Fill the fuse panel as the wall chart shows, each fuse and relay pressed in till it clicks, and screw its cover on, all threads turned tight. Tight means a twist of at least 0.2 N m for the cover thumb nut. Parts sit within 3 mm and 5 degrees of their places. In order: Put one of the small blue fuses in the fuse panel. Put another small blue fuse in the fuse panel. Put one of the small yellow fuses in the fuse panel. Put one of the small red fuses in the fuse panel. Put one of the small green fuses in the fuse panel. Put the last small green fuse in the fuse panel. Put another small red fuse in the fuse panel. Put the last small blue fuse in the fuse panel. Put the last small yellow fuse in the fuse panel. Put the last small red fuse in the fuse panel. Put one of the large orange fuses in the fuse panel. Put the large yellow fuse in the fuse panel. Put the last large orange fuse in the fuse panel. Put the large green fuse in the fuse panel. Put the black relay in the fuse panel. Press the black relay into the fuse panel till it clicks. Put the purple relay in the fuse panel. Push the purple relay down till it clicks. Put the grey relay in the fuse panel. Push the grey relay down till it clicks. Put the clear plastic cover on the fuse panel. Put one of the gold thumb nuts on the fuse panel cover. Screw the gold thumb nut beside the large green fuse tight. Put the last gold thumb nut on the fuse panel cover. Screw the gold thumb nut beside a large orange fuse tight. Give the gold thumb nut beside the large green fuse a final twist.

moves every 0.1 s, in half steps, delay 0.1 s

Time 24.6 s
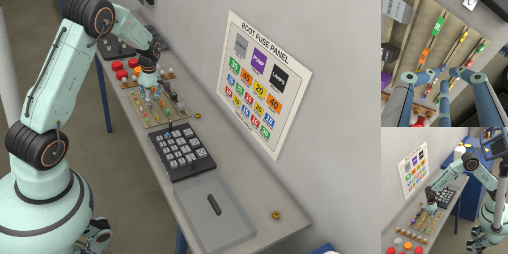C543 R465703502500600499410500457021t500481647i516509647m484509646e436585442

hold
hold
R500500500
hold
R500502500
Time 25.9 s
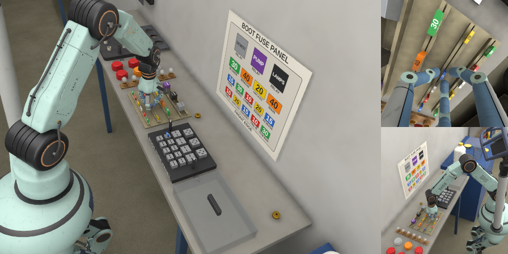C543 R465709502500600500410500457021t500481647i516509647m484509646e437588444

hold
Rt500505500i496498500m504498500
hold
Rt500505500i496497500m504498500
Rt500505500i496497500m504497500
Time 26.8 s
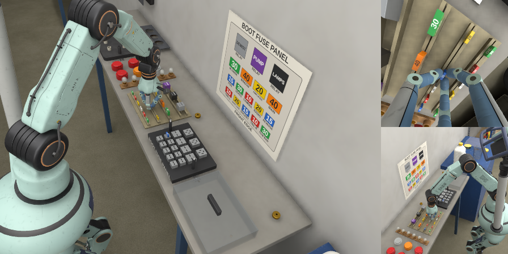C543 R465709502500600500410500457008t500488647i511507647m491506647e437588444

R500500500t500508496i492494495m506496495
R500492500t500509496i494494496m504495497
R500482500t500508496i494495496m505495497
R500470494501504502500
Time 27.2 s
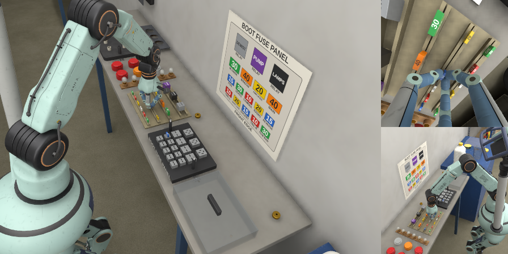C543 R465706502500600500409500458004t500489647i507506645m493506645e437587444

R504462489501510502500i494495497
R509462479500524500500
R512464474500538500500
R515468469500554500500
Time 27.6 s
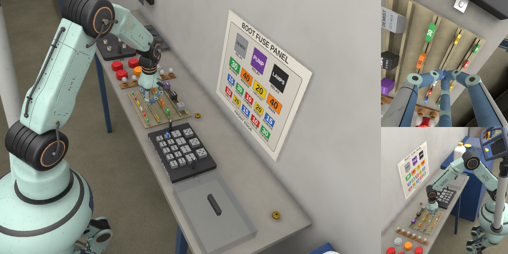C543 R467699498500600501404500474004t500489647i507506646m493506645e435582438

R515472466498568501500
R516476463498584501500
R517480462500598500500
R517482459500606500500
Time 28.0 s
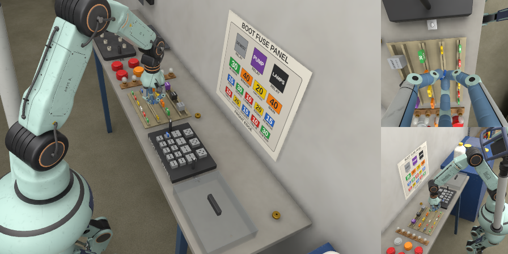C543 R471694490500600500406500534004t500489647i507506646m493506645e434578431

R517482459500610500500
R517486459501610502500
R520488459501610502500
R519490457498612501500
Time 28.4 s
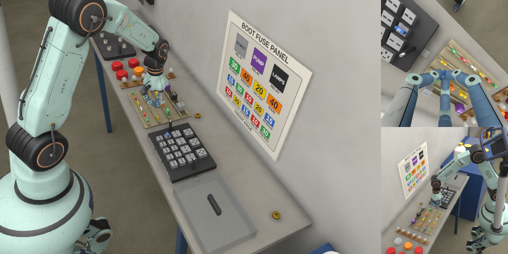C543 R475690481500600501461499592004t500489647i507506646m493506645e434575425

R519492457498610501500
R519494457500610500500
R517494456500612500500
R517496456500612500500
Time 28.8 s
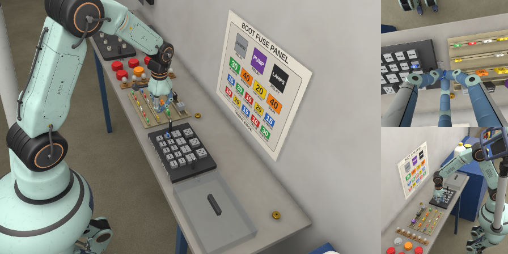C543 R479689472500600500542500591004t500489647i507506646m493506645e433573420

R520496456500612500500
R519498457500608500500
R517500456500610500500
R519500455500612500500
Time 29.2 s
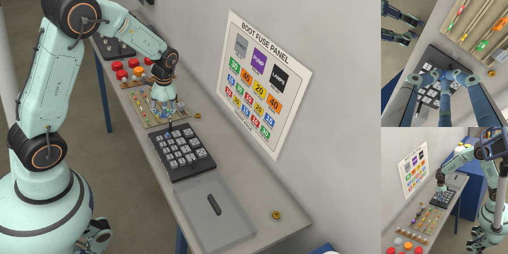C543 R483689462500600500596500529004t500489647i507506646m493506645e433572416

R519500457500610500500
R519502457500610500500
R517502456500612500500
R517504456500610500500
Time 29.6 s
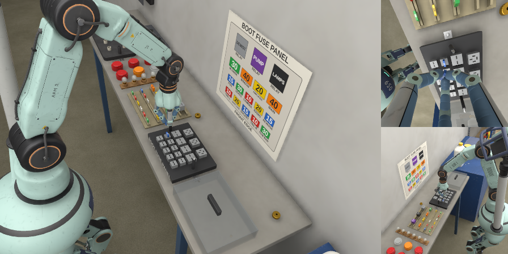C543 R487689453500600500586500450004t500489647i507506646m493506645e434571413

R520504456502612499500
R519504457502610499500i494494496
R517506456500612500500
R517508456500610500500
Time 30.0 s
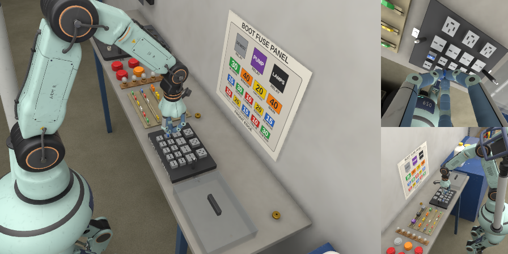C543 R491690444500600500521500402004t500489647i507506646m493506645e434570410

R519508457500610500500
R519508457500608500500
R519512457500604500500
R517514459500588500500
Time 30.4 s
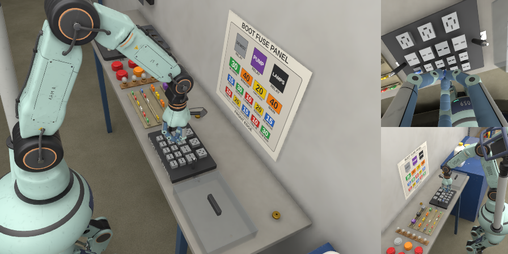C543 R496692433500600500437500422004t500489647i507506646m493506645e437571408

R517516459500574500500
R517520459500558500500
R515524466500542500500
R512530474499526498500
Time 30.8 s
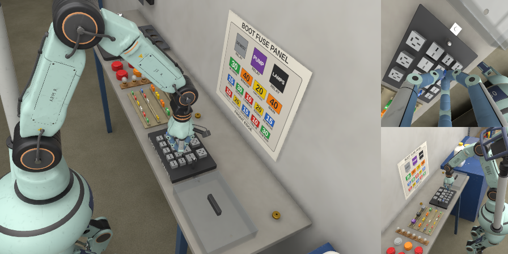C543 R499696426500600501413500451004t500489647i507506646m493506645e441572407

R505532485499512498500
R502524493500504500500
R502514499
hold
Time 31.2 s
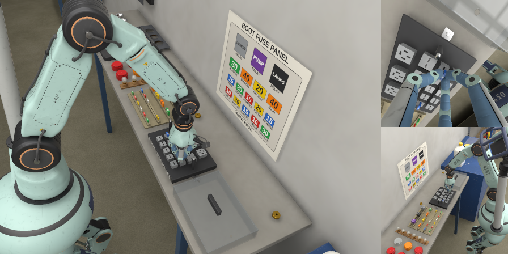C543 R500701424500600500410500456004t500489647i507506646m493506645e444574407

R500502500
hold
hold
R501500502
R501502502
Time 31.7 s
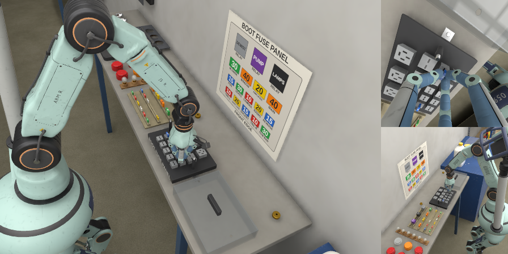C543 R500702424500600500410500456004t500489647i507506646m493506645e444575407

R501502502
hold
hold
R500504500
hold
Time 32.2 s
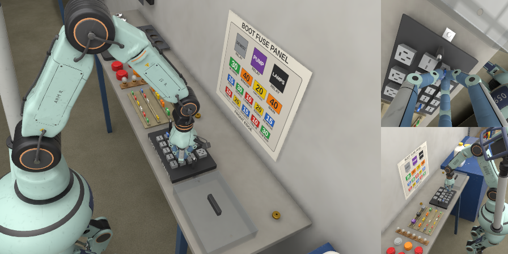C543 R500702424500600500410500456004t500489647i507506646m493506645e445575407

hold
hold
R500502500t500514493i486489489m513490491
R500504500t500523486i476483478m523484480
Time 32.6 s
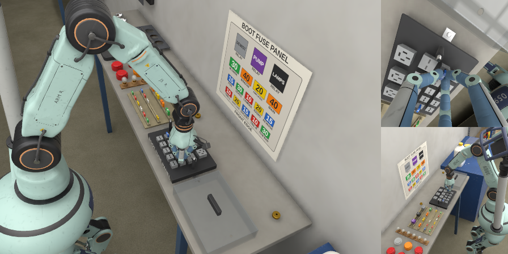C543 R500702424500600500410500456003t500489647i506506645m494505645e445575407

R500506500t500529481i470480471m529481473
R500510500i471481473m529482473
R500512500
R500512500
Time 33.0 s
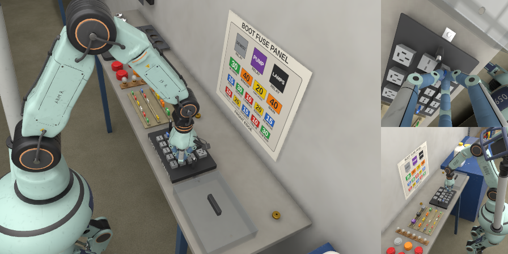C543 R500703424500600500410500456000t500490646i505506644m495506644e446575408

R500516500m528481473
R500518500
R500518500
R500518500t500527481
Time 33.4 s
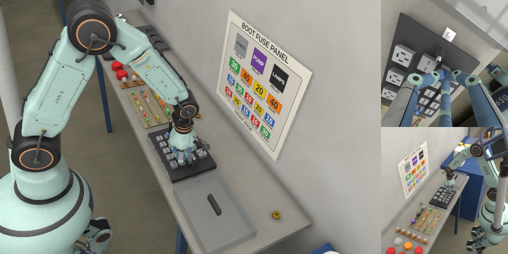C543 R500704424500600501410501456000t500491646i505506644m495506644e446576408

R500516500498500501500
hold
hold
R500506500t500521487i478484481m522484481
R500500500t500507496i492494495m508494495
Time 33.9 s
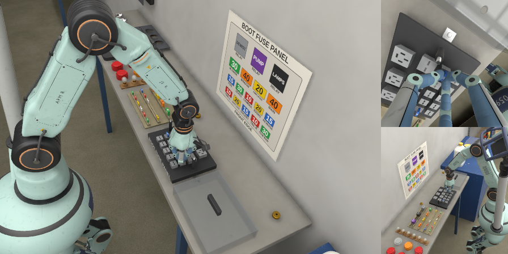C543 R500704424500600500410500456000t500491645i505506644m495506644e446576408

R500498500t500499500i501500500m499500500
R500496500t500497500i502502500m498502500
R500490500t500496500i504502500m496502500
R500484500t500494500i506502501m494502501
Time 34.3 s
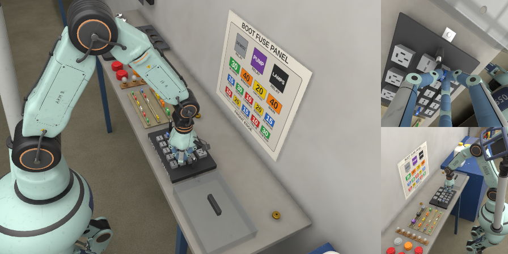C543 R500704424500600500410500456007t500487646i507508645m492508645e446575408

R500482500i507501501m494501501
R500482500i506501501m495501501
R500488500i504500501m496500501
R500492500
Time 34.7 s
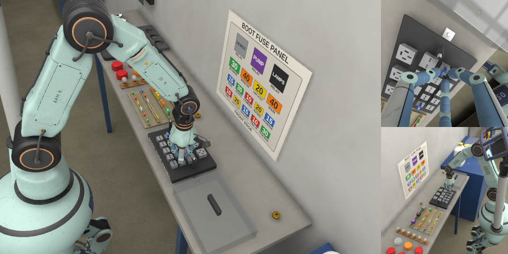C543 R500700424500600500410500456018t500482646i514509646m486509646e443574407

hold
hold
hold
Rt500505500i496498500m504498500
hold
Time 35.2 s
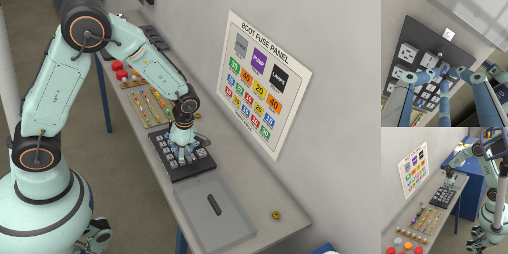C543 R500699424500600500410500456020t500482646i515509646m485509646e443574407

Rt500505500i496497500m504498500
Rt500505500i496497500m504498500
Rt500504500i496497500m504498500
Rt500505500i495498500m504498500
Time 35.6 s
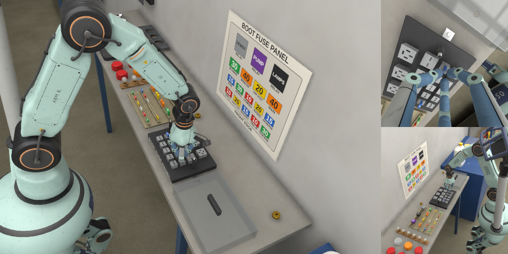C543 R500699424500600500410500456008t500489646i510506647m489506647e443574407

Rt500505500i495498500m504497500
Rt500505500i495497500m504497500
Rt500502500i498498500m503498500
R500502500t500505498i494496497m506496497
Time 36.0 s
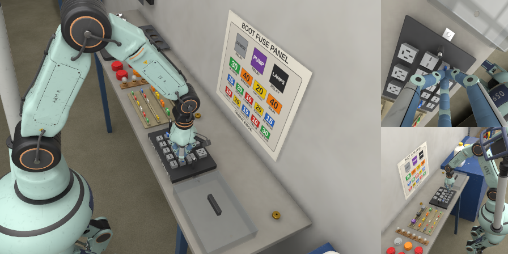C543 R500699424500600500410500456000t500493648i507504648m492504648e443574407

R500506500t500506497i493496496m507496496
R500508500i493496496
R500510500
R500512500
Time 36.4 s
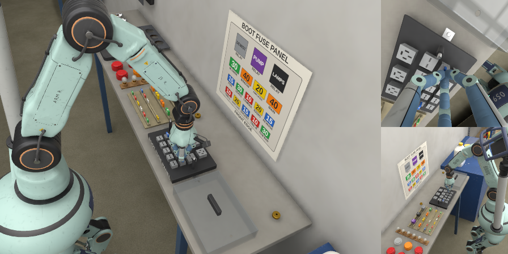C543 R500701424500600500410500456000t500493647i506504648m493504647e444574407

R500516500
R501520502
R501522502
R501524502t500505497i494497497m505497497
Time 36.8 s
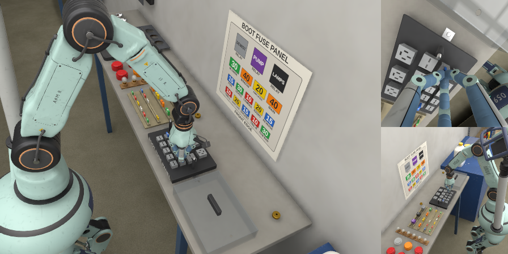C543 R500701424500600500410500456000t500493647i506504647m493503646e444574407

R501526502m505498498
hold
Rt500504498
Ri495498498
hold
R501518502t500503498i496499499m504499499
R501506502t500496499i502502500m498502500
R501500502t500490500i508506501m492506501
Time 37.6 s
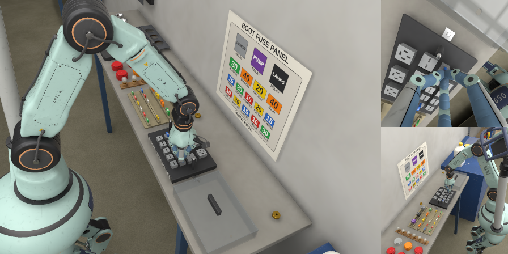C543 R500701424500600500410500456000t500493647i507504646m493504646e444575407

R501498502t500488500i510507501m490507501
R500492500t500492500i510506501m491506501
R500486500i505503500m495503500
R498476504500498500500i502500500m499500500
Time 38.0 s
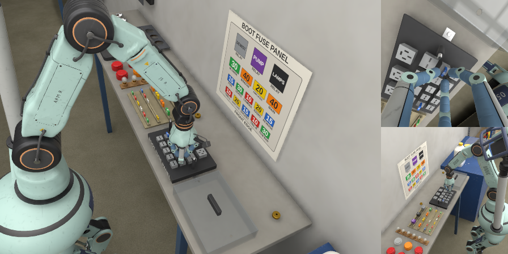C543 R500700424500600500410500456022t500481646i516510647m484510647e443574407

R495462512500494500500i500499500
R488458526500486500500
R483460544500474500500t500501500i499499500
R479470555500458500500
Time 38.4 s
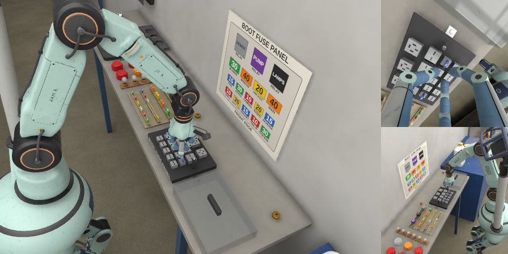C543 R499693428500600500414500449022t500481646i517510647m484510646e437571407

R478478561500438500500
R477484562500420500500
R475488563498404501500
R475492563498398501500
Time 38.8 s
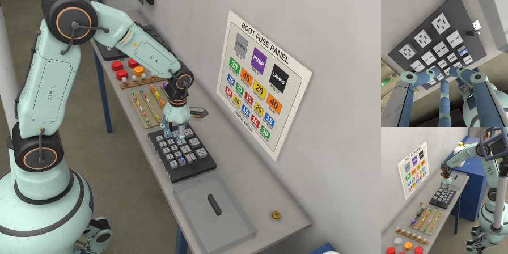C543 R494688441501600500450500414021t500482646i516509646m484510646e434570410

R474494565501394502500
R475496563501394502500
R474500565500394500500
R475504563500396500500
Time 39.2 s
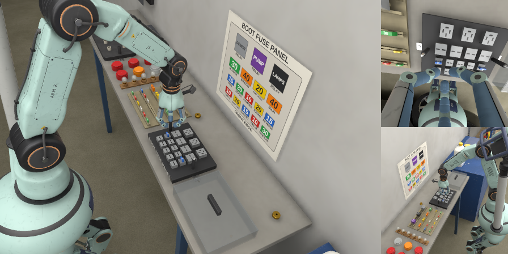C543 R488687455500600499526499404021t500482646i516509646m484510646e433571414

R475508563500394500500
R474514562500392500500
R474518562501392502500
R477522559501396502500
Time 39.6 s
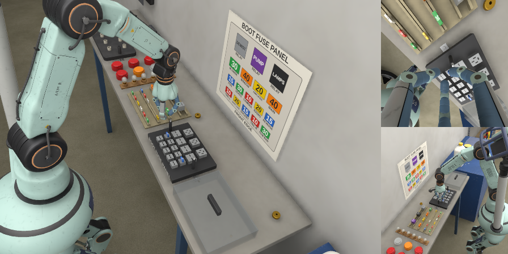C543 R482689469501600499588499452021t500482646i516509646m484510646e434573420

R479528558500400500500
R479536555500410500500
R481544548500426500500
R488544535500446500500
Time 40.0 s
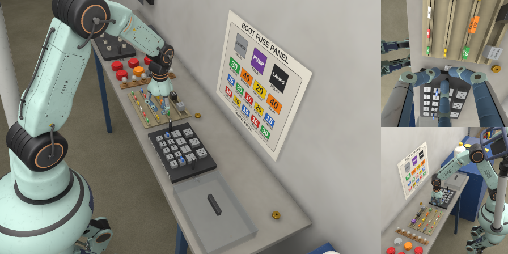C543 R477695481500600499598500520021t500482646i516509646m484510646e437578429

R493540519500466500500
R497530508503482500500
R498520501503492500500
R499510498
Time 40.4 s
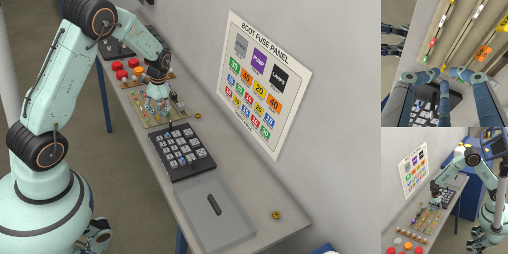C543 R476703485500600500591500542021t500482646i516509646m484510646e439581433

hold
hold
hold
R500508500
R500514500
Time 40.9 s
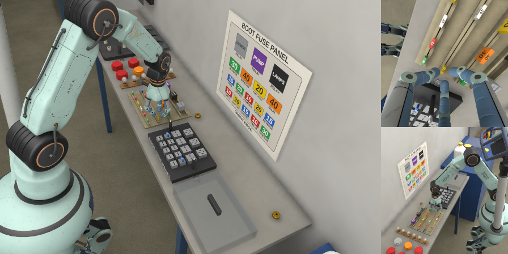C543 R475704485500600500591500542021t500482646i516509646m484510646e440581433

R500518500
R500518500
R500514500
R500510500
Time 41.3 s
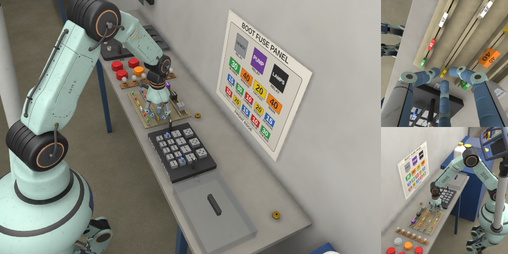C543 R475708485500600500591500542021t500482646i516509646m484510646e441583435

R500506500
hold
hold
Rt500504500i496498500m504497500
hold
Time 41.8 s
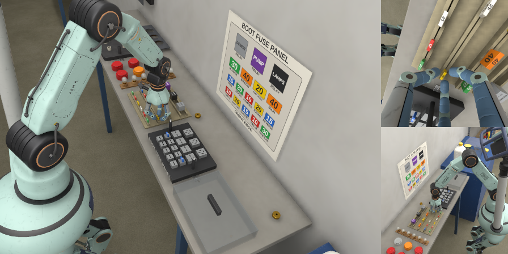C543 R475709485500600500591500542021t500482646i516509647m484510646e441583435

Rt500504500i496498500m504497500
Rt500504500i496497500m504497500
Rt500504500i496497500m504498500
Rt500502500i495497500m505498500
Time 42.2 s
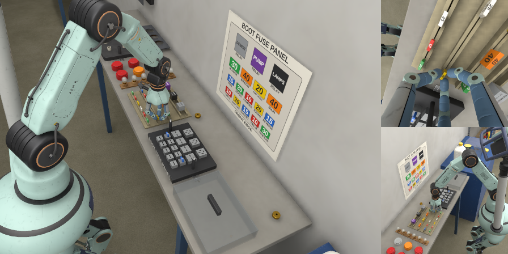C543 R475709485500600500591500542010t500487646i511507647m489506647e441583435

R500502500t500502499i497498498m503498498
Rt500505497i494496495m506495495
R500500500t500507496i494496495m507495495
R500492500t500507497i495496497
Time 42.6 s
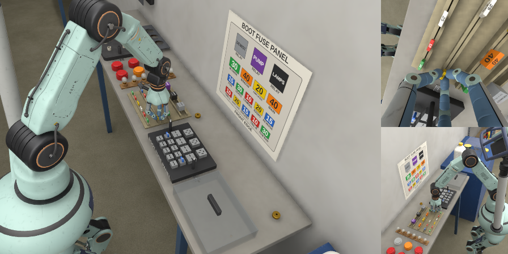C543 R475709485500600500591500542005t500488646i507505645m492505645e441583435

R500480500i495496497m506496497
R502462493
R507444483m505495497
R517432459
